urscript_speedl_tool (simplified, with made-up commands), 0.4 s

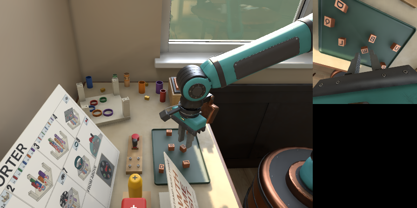R 112 526 555, 0 100 0, -60 0 80, 27. Camera 572, 2 56 83, 100 -3 0

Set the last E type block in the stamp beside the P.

speedl(in_tool([-0.001, 0.001, 0.011, 0.00, 0.00, 0.00]), a=5)
rq_move(193)
